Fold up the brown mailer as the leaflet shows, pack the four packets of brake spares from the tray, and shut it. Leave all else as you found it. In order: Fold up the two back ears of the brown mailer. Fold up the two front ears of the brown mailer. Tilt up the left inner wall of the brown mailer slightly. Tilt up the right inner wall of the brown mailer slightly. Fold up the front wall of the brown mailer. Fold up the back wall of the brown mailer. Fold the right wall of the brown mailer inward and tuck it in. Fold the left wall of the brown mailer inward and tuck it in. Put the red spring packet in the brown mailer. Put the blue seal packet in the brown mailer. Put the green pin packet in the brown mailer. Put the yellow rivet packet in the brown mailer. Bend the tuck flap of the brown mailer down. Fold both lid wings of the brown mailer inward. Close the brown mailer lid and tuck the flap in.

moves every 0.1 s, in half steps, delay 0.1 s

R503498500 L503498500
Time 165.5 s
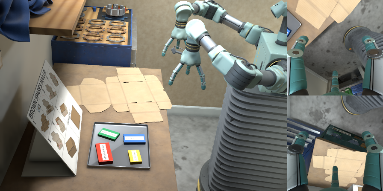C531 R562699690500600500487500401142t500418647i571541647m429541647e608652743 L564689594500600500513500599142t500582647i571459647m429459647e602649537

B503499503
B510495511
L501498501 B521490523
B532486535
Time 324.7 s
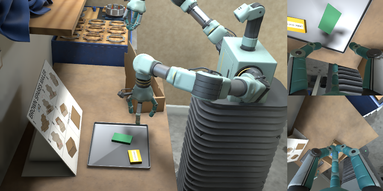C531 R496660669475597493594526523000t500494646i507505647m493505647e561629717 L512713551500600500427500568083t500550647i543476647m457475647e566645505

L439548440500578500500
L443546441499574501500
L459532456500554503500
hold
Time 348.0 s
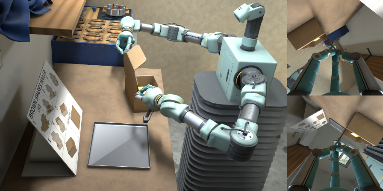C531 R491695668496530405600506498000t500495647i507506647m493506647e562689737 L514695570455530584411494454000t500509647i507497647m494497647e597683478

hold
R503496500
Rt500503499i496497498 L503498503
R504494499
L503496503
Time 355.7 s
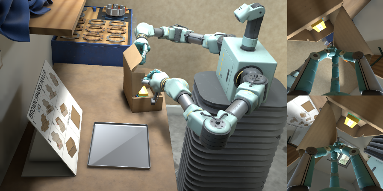C531 R512695645497531405600504498001t500489643i505503645m491502644e568693742 L521695603455531584411496454002t500510643i507496644m492496644e576682489

Rt500505498i493497495m506497496 Lt500477485i472517474m528516475
Rt500517491i480489484m520489485 Lt500484490i478512482m521512483
Rt500524484i472484472m529484474 Lt500491494i486508489m514508490
Rt500519488i476486478m524487480 Lt500497498i493504496m506504496
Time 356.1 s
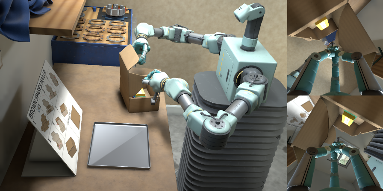C531 R512695645497531405600504498000t500492642i504502643m493501642e568693742 L521695603455531584411496454000t500507643i505497643m494498643e576682489

Rt500512492i483490486m516491487 Lt500503501i501499501m498499501
Rt500506497i491494493m509495494 Lt500503501i501499501m498499501
Rt500499500i499498499m501500499
Rt500496502i503501502m497502502
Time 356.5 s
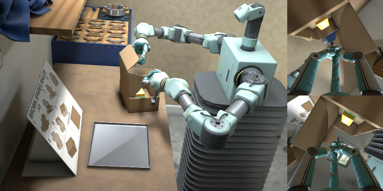C531 R512695645497531405600504498000t500492643i504503643m493501643e568693742 L521695603455531584411496454002t500510644i507496645m492497644e576682489

Lt500489495i487507491m513507491
Lt500479488i475514479m525514480
Rt500511494i486492490m514493491 Lt500477484i472516473m528516474
Rt500521487i475485478m526486479 Lt500484490i479512482m521512483
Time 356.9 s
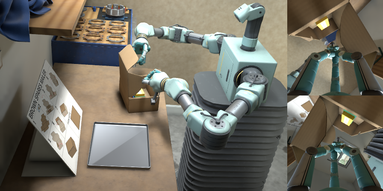C531 R512695645497531405600504498000t500490643i505502644m492501643e568693742 L521695603455531584411496454000t500506643i504497643m494498643e576682489

Rt500523484i472484473m528485474 Lt500491494i486509489m513508490
Rt500516490i479488482m521489484 Lt500497498i494504496m506503497
Rt500509495i487491490m513493491 Lt500503502i503500502m498498502
Rt500503498i495496496m506498497 Lt500503501
Rt500497502i503500502m498502502
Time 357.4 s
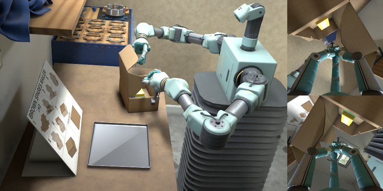C531 R512695645497531405600504498000t500491643i504502643m493500643e568693742 L521695603455531584411496454001t500509644i506496645m492497644e576682489

Rt500497501 Lt500495497i494504495m507504496
Lt500484491i480512484m520511485
Rt500505497i494496495m507497496 Lt500476484i471516472m529516473
Rt500516491i480489484m520490485 Lt500483489i479512482m521512482
